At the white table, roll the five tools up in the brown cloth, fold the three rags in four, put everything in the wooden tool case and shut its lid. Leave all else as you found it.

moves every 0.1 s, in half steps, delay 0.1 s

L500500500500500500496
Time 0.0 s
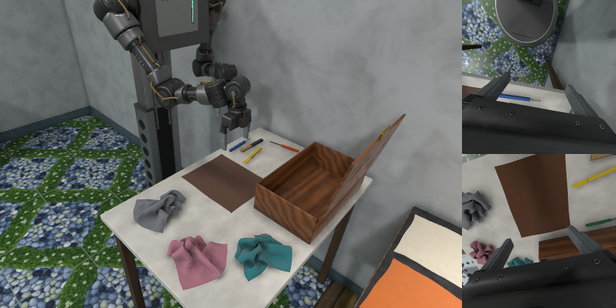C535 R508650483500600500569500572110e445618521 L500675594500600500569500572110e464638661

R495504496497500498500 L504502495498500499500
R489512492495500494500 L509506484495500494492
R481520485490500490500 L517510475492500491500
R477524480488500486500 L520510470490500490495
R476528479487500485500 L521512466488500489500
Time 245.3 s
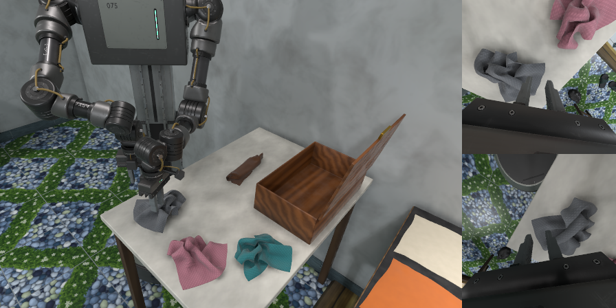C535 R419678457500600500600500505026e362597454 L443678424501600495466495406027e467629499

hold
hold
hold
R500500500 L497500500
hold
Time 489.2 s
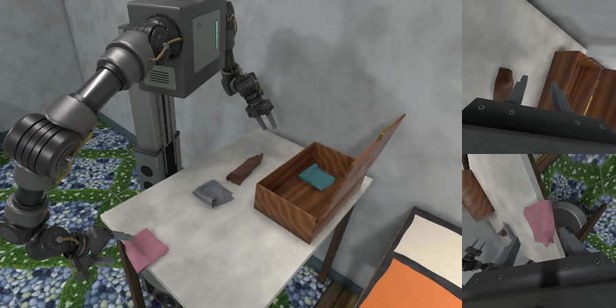C535 R424687388556568547443573462080e410581368 L549661533553584491569451446045e507640609

R491528498505484484500
R494532501507484485500e459584564
R497532500505486486500e454582573
R490524497502490491500e459570570
R490514497501496496500
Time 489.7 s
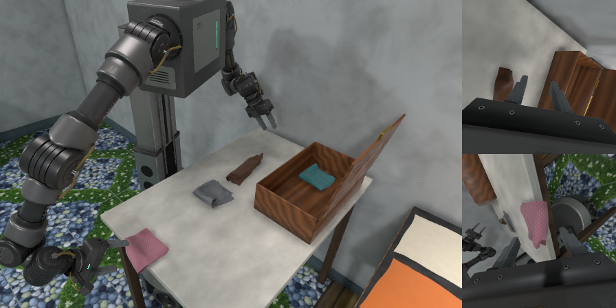C535 R422694387556558559459581459080e403600381 L549661533553584491569451446045e507640609

hold
hold
hold
R501500498
hold
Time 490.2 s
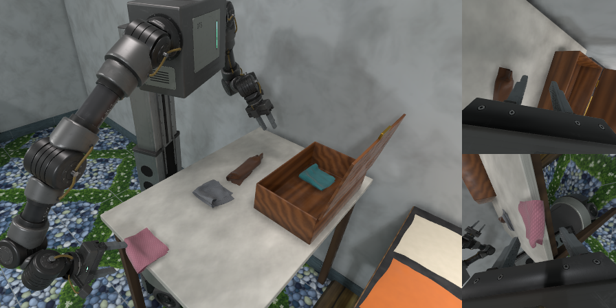C535 R421695387556557559460582459080e400606387 L549661533553584491569451446045e507640609

R502504501
R508514503
R514524505500500500503
R518530506
R518532509498500499505
R519526512
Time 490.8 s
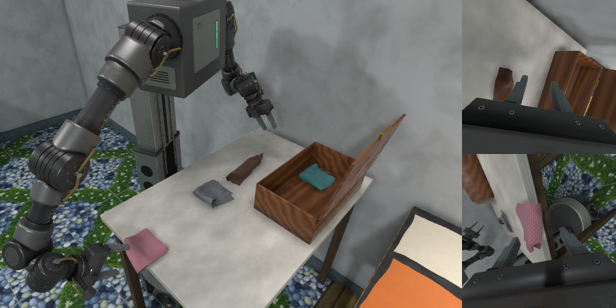C535 R423699388556557559460582459080e401609389 L549661533553584491569451446045e507640609

R519518515e513510500
R519510517e517496485
R523506523e522484471
R525504527e529476462
R527502528e530472457
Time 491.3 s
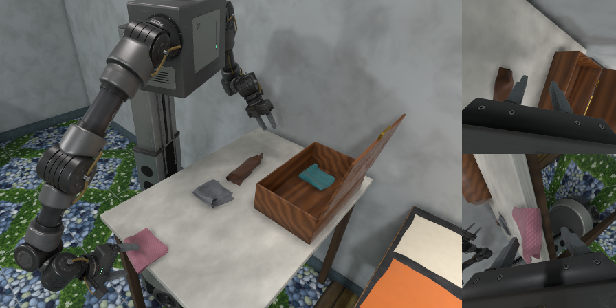C535 R428703392557557559461582458085e405611388 L549661533553584491569451446045e507640609

R523502525e528474463
R520500523
R514500518
R508496509
R504492505
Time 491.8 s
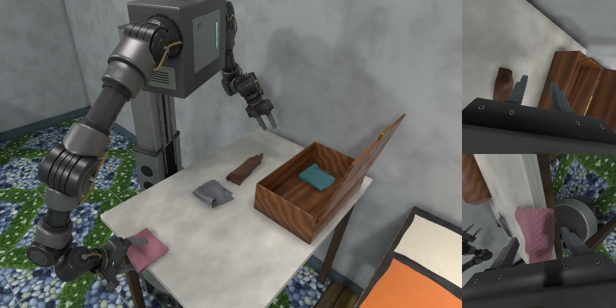C535 R434704398557558559461582458085e411605379 L549661533553584491569451446045e507640609

R502484501
R500476500
R501470498
R502470501
R500472500500500500497
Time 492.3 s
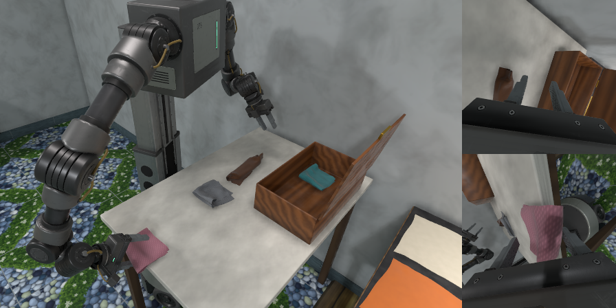C535 R434700398557558559461582458085e413600376 L549661533553584491569451446045e507640609

R497472500
R498476499
R498480499
R502488501500500500497
R503494502
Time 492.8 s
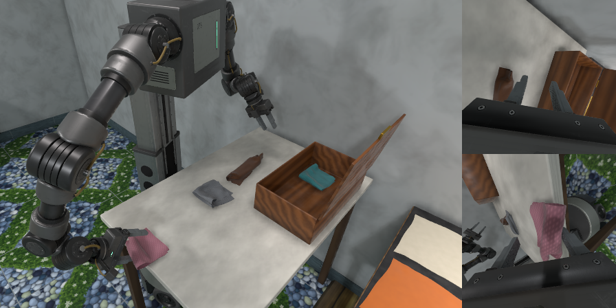C535 R434694398557558559461582458082e414593371 L549661533553584491569451446045e507640609

R506498505
R508500509
R510500513502500501497
R512500514
R512498511
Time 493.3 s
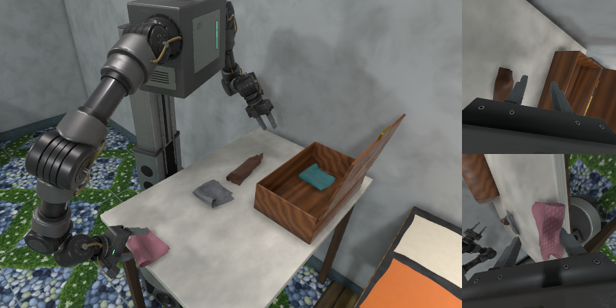C535 R436693400557558559460582458076e415591370 L549661533553584491569451446045e507640609

R508500509
R505500506
hold
hold
hold
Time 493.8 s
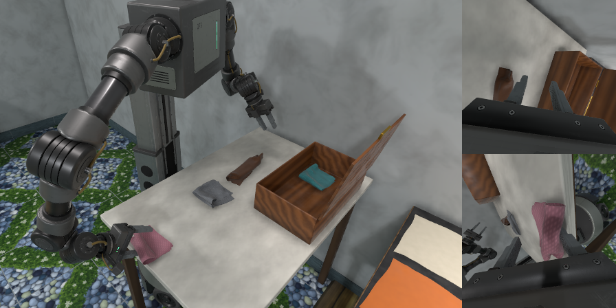C535 R437693402557558559460582458076e416590370 L549661533553584491569451446045e507640609

R500502500501500498491
R500504500501500498484
R500508500
R498508499500500500476
R498508499
R498506499500500500493
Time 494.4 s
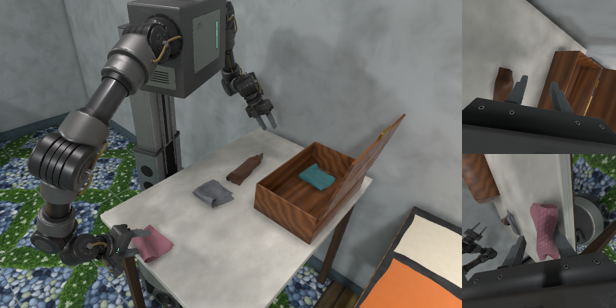C535 R437694402557557559461582459052e415592371 L549661533553584491569451446045e507640609

R498506499
R497506498500500500493
R497508498
R497508498500500500492
R497506498
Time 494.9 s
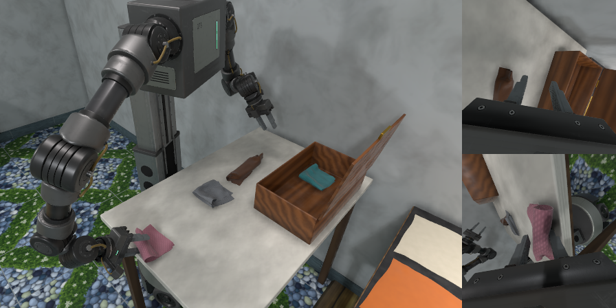C535 R437696401557557559461582459038e415595372 L549661533553584491569451446045e507640609

R498506496500502500490
R496506495500500500490
R494506495498500499493
R496504495
R495504496500500500490
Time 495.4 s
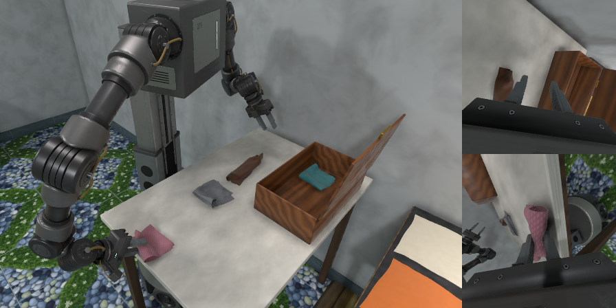C535 R436697400557557559461582459019e414597373 L549661533553584491569451446045e507640609

R495502496500500500495
R494502495
R496500495500500500495
R497500498
R497500498
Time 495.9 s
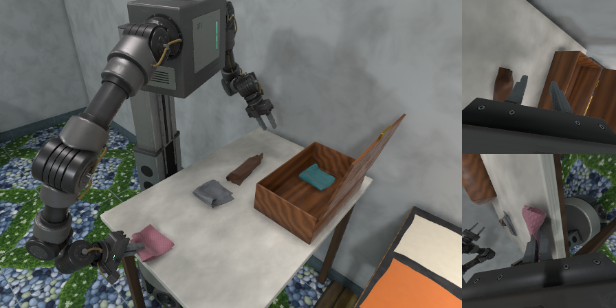C535 R434698399557557559461582459004e413598375 L549661533553584491569451446045e507640609

R498500499
hold
hold
hold
R504494501498500503500
R507486500494500505500
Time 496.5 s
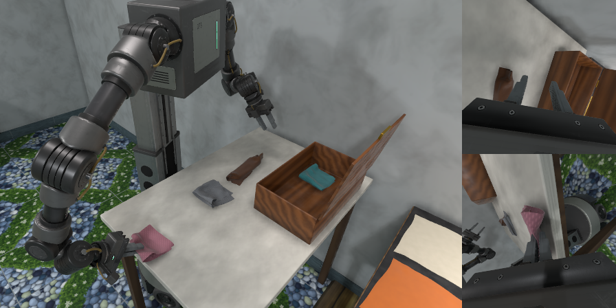C535 R434698399557557559461582459004e413597374 L549661533553584491569451446045e507640609

R510478500491500508500
R508476503490500510500
R508474506489500512500
R508472506489500512500
R512472504489500512500e490430480
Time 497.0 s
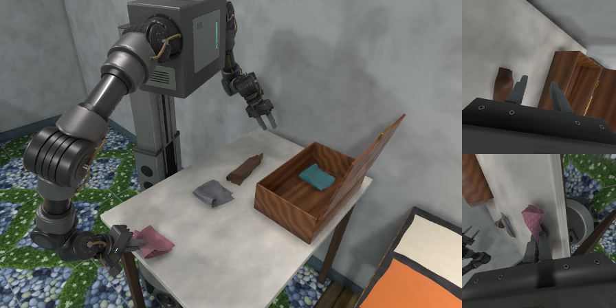C535 R436693399553565554455576453004e416586367 L549661533553584491569451446045e507640609

R515472504489500512500e483432487
R515470504489500512500e479438491
R519468502489500512500
R523468500487500513500
R528466499487502513500
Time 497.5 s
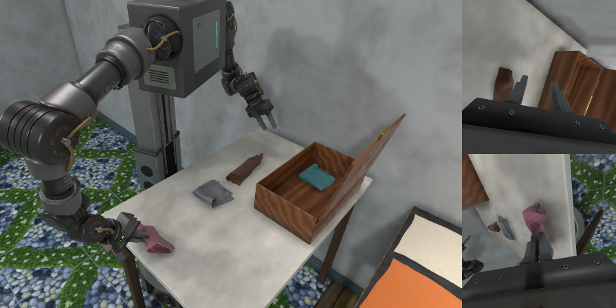C535 R439686400547575547448566446004e413570364 L549661533553584491569451446045e507640609

R531466499487502513500
R532464497486502512500
R534464495486502512500
R534466495486502512500
R532470497487502510500
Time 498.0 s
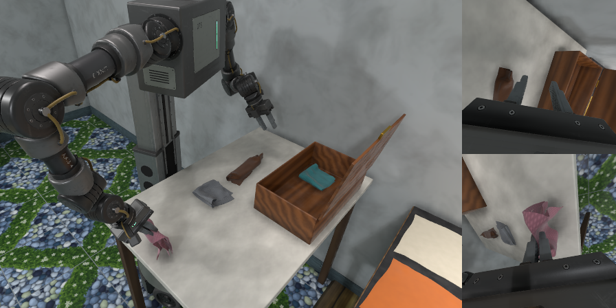C535 R447678399539584537441554440004e409557364 L549661533553584491569451446045e507640609

R528472496489502512500
R524476495490502510500
R520480497492502507500
R511488498
hold
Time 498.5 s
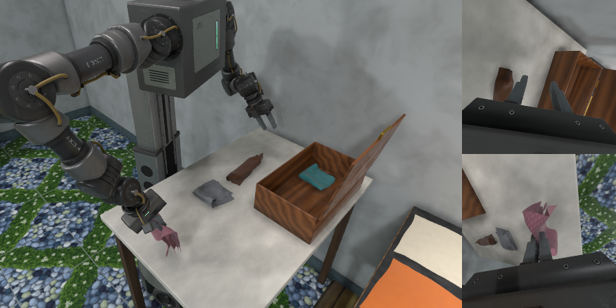C535 R454671398532590529436543437004e407552365 L549661533553584491569451446045e507640609

hold
hold
hold
hold
hold
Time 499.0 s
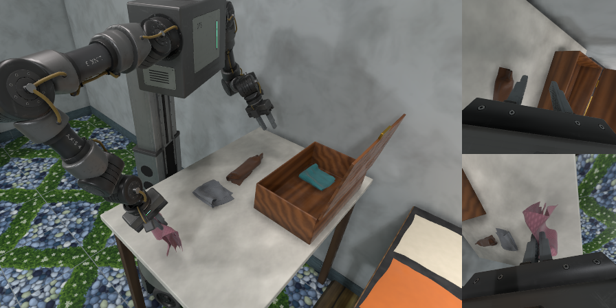C535 R454671398532590528435543437004e407551365 L549661533553584491569451446045e507640609

hold
hold
hold
hold
hold
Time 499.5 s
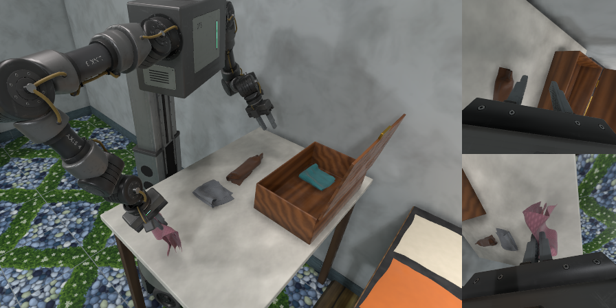C535 R454671398532590528435543437004e407552365 L549661533553584491569451446045e507640609

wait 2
R520490503498502503500
R540478503494502505500
R559466502491502508500
R564462501490502510500
R572460502490502513500
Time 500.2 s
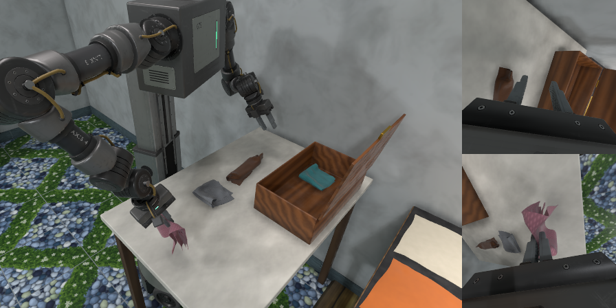C535 R461667399530592525433539436004e408552365 L549661533553584491569451446045e507640609

R574458501489502512500
R578458504489502512500
R581458506490502510500
R581458509490502510500
R580460511490500510500
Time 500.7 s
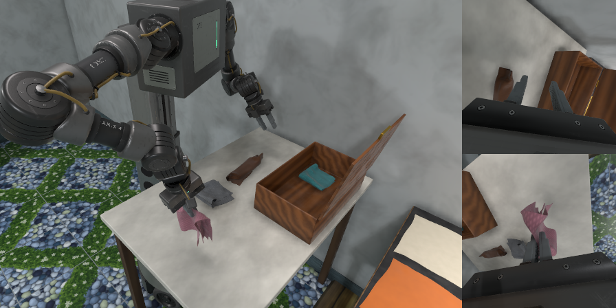C535 R479657399521596516429527435004e418559361 L549661533553584491569451446045e507640609

R576464515490500510500
R575466520493500510500e619532493
R575470527494502508500e622520498
R574472531494502508500e624506502
R576474538494500505500e631488509
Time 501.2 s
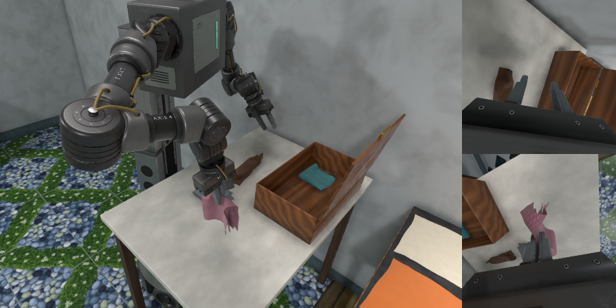C535 R498648403515598510427518434004e443568359 L549661533553584491569451446045e507640608

R578474539494500505500e632470515
R580474543495500504500e630454524
R580476546496500505500e625440530
R580478551496500505500e624436542
R578482552e615432550 Le502494501
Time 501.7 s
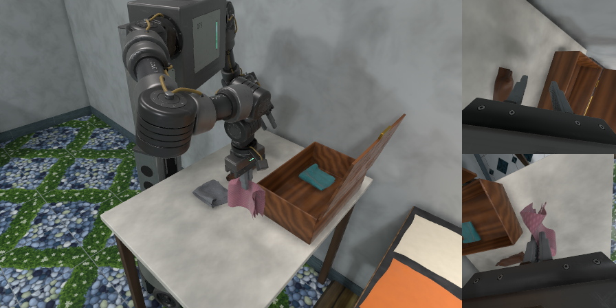C535 R520641414510599505426511434004e481557365 L549661533553584491569451446045e507640608

R573486556496500502500e608436557
R568492557e595456560
R562494560499500502500e585476563
R558498562499500502500
R557502564499498502500
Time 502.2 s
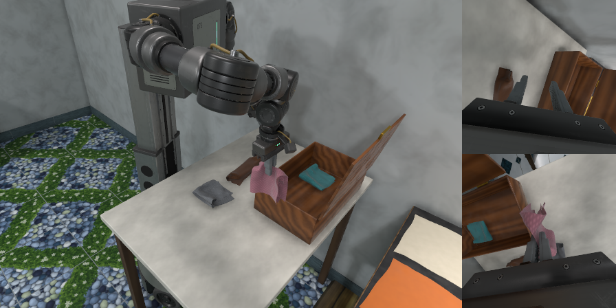C535 R536639427508600503426508433004e500548377 L549661533553584491569451446045e507640608

R559504565499498502500
R559502565499498502500
R559502565
R556504565497498500500
R555506562
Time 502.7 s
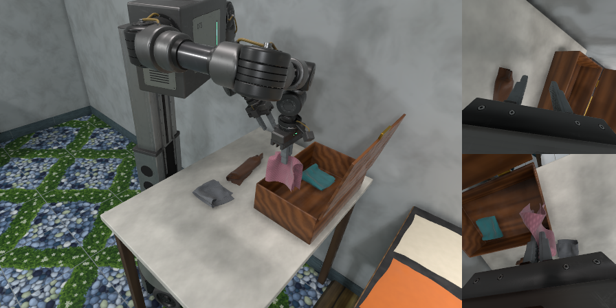C535 R550639442507600502427506432004e517549392 L549661533553584491569451446045e507640608

R552506560499498502500
R549506555500498500500
R547506554e534500564
R544506548498498499500
R543508546
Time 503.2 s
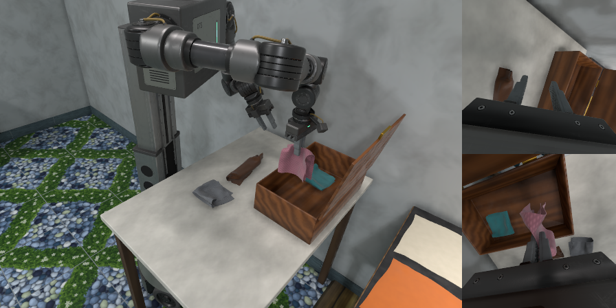C535 R563641457506600501428505431004e528550409 L549661533553584491569451446045e507640608

R540514546500496500500
R538520542
R537524541
R536528538498498499500
R534530538
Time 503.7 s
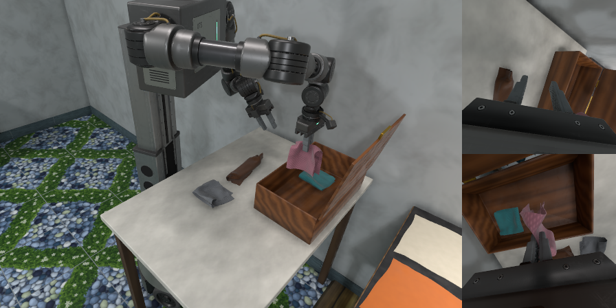C535 R573645468506600501429505430004e534553423 L549661533553584491569451446045e507640608

R532530534500498500500
R529530532500498500500
R523526523
R517522518
R509518512
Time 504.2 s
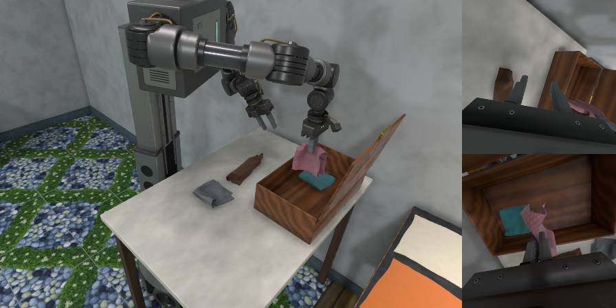C535 R581652476506600501430504429004e537559436 L549661533553584491569451446045e507640608

R507514508
R503508502500498500500
hold
hold
hold
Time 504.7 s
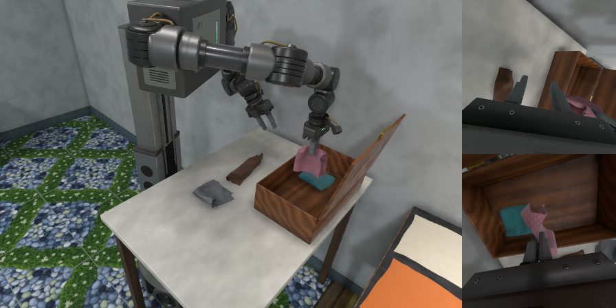C535 R582655477506600501431505428004e537561439 L549661533553584491569451446045e507640608

hold
hold
hold
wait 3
R506506509501500498500
R512514517
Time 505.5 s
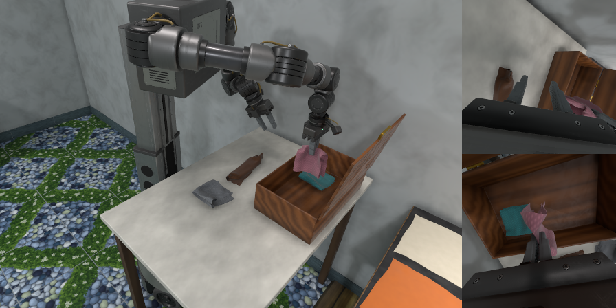C535 R582655477506600501431505428004e537561439 L549661533553584491569451446045e507640609

R517522523503500500500
R521524526504500501500
R522524527506500499500
R523526530
R521526526504500498500
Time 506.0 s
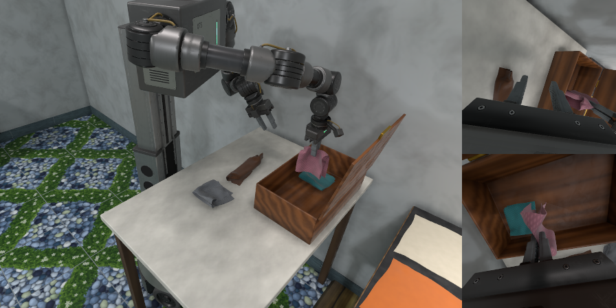C535 R586660483506600504431507428004e538565447 L549661533553584491569451446045e507640608

R519526525504500498500
R515526517504500498500
R510524513
R505522506502500497500
R502520504
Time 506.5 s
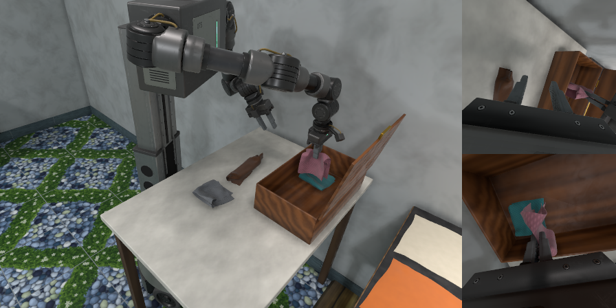C535 R591667488507599507431510429004e537572456 L549661533553584491569451446045e507640608

R500518500
R500518500501500498500
R498516499
R496518495503500500500
R493516492504500498500
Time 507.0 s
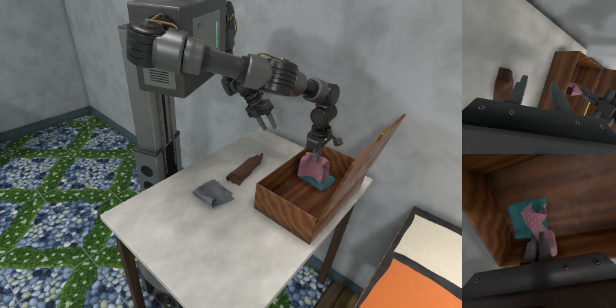C535 R591671488509599508431512429004e536575457 L549661533553584491569451446045e507640608

R492516491
R488512489502500497500
R485510486502500497500
R485506483502500497500
R485506483505500496500
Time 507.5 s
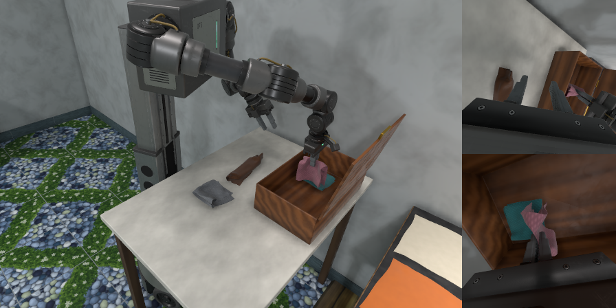C535 R588675486511599511431516429004e535577447 L549661533553584491569451446045e507640609

R485506483505500496500
R483508482505500496500
R484506485505500496500
R485506483505500496500
R485506483505500496500
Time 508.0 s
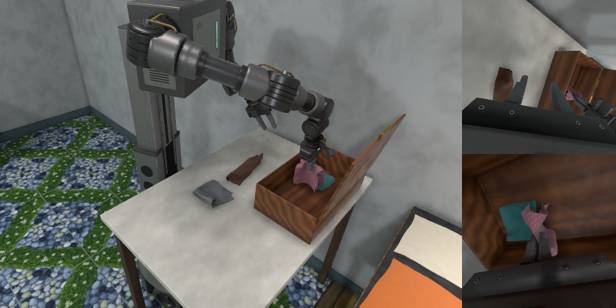C535 R585677482514598514432520430004e534578438 L549661533553584491569451446045e507640609

R483510482505500494500
R481512483505500494500
R481514483506500495500e486506456
R480514480508498493500
R481516478508498493500
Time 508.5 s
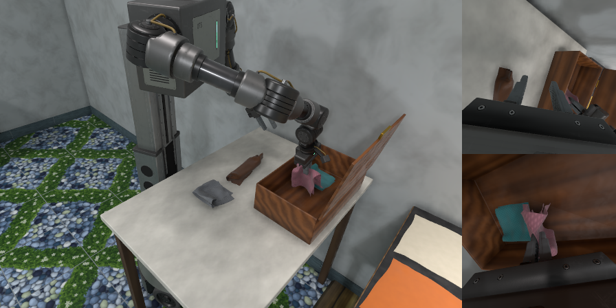C535 R581679478519596519433526431004e531580427 L549661533553584491569451446045e507640609

R482516481506500495500
R485514483505500496500
R490508493502500497500
R495502496501500498500
hold
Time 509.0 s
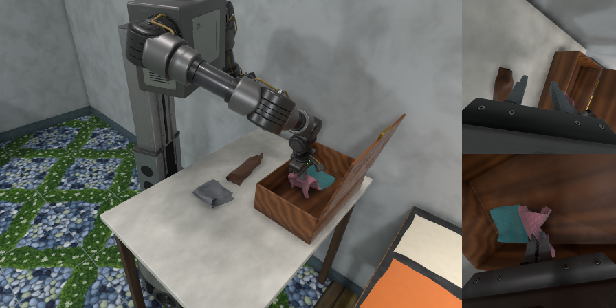C535 R577682474523595523434532432004e527583418 L549661533553584491569451446045e507640609

hold
hold
R500492500502500497500
R502482501505500494500
R503476500509500492500
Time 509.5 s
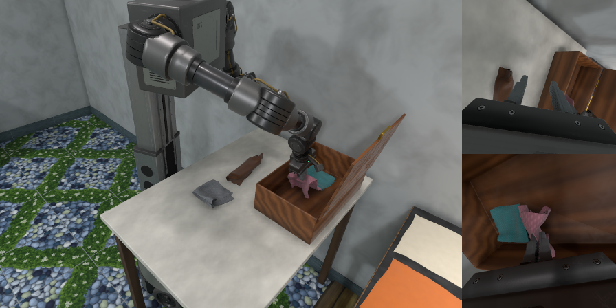C535 R577682474523594524434533432004e527583418 L549661533553584491569451446045e507640609

R502474501510500490500
R500474500513500490500
R500478500513500490500
R501484498514500488500
R500488500514500485500
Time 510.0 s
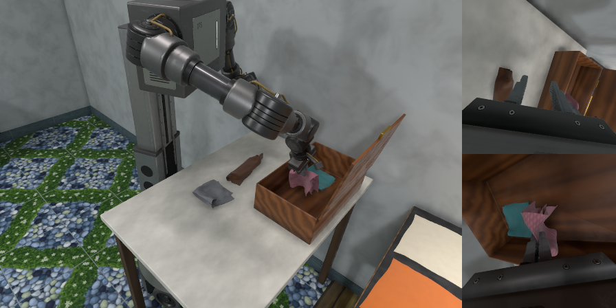C535 R577675474531589532438545436004e522582408 L549661533553584491569451446045e507640609

R498490499515500484500
R498490499517500485500
R498492499518500483500
R497494500518498483500
R498496499518500483500
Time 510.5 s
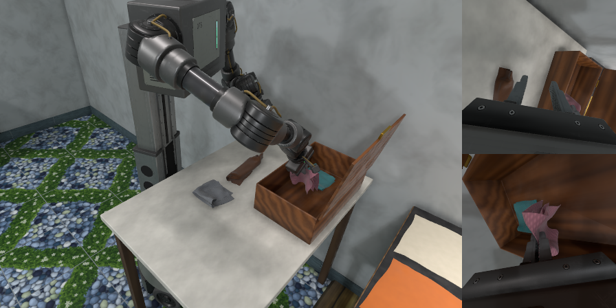C535 R577673474541581542444559442004e516586401 L549661533553584491569451446045e507640609

R498496499517500485500e473520477
R498500499515500487500
R498502499513500487500
R498506499514500488500
R498506499515500487500
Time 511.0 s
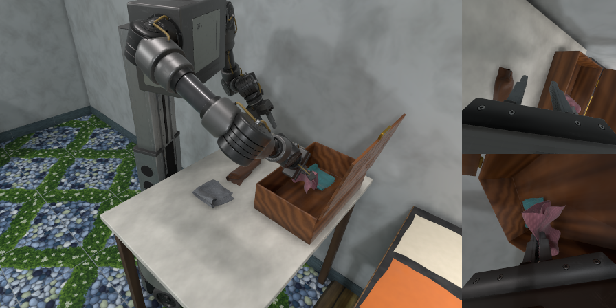C535 R577673473550569552452572450004e509591395 L549661533553584491569451446045e507640608

R497508498513500487500
R496508495511500488500
R498506496510500490500
R497506498509500492500
hold
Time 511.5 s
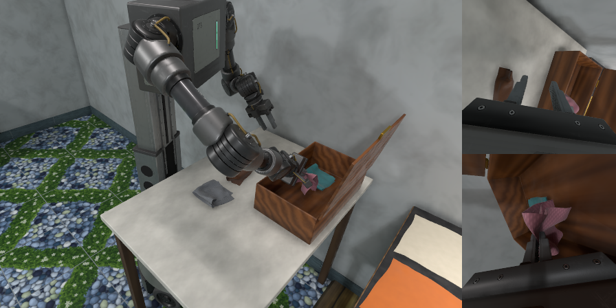C535 R576675473556558559460581458004e503598393 L549661533553584491569451446045e507640608

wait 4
R500500500
hold
hold
R504490505
R508482509
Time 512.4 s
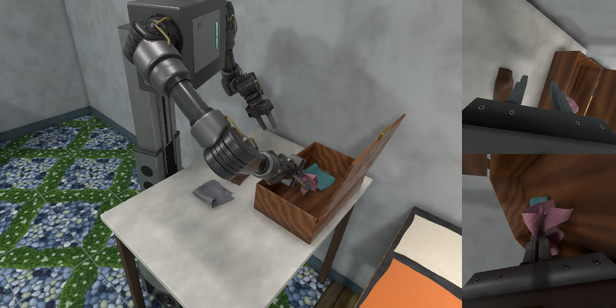C535 R576675473558556560461583460004e502599393 L549661533553584491569451446045e507640608

R512478511
R512482514
R517488518
R519494522
R523498525
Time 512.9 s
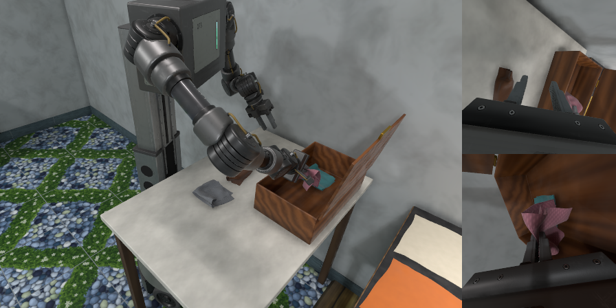C535 R579671475558556560461583460004e504598394 L549661533553584491569451446045e507640608

R525498527
R527498528
R523498525
R520498523
R515500517
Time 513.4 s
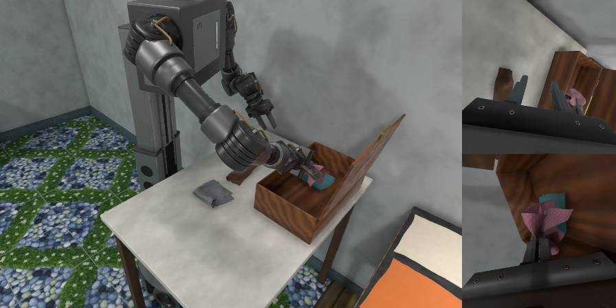C535 R585671482558556560461583460004e509599400 L549661533553584491569451446045e507640608

R510504510
R505508504
R503510502
R502514501
R498516499
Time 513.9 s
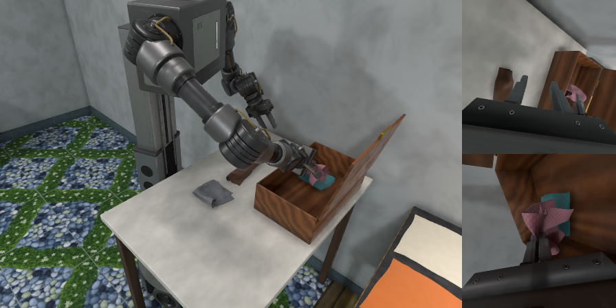C535 R587672484558556560461583460004e511600404 L549661533553584491569451446045e507640608

R494516495
R490516490
R487516487
R488514486e495500494
R485512486e493498492
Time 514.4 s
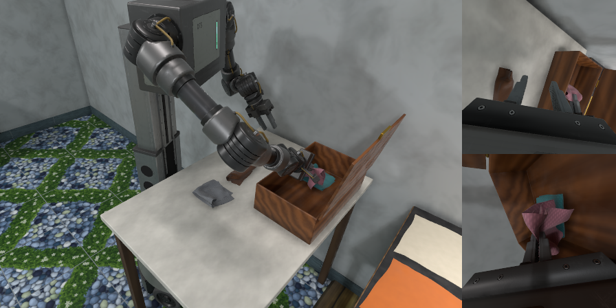C535 R586677482558556560461583460004e509602404 L549661533553584491569451446045e507640608

R487510485e491500488
R484510485e487504487
R483510482e485504486
R483510482e485504486
R483512482
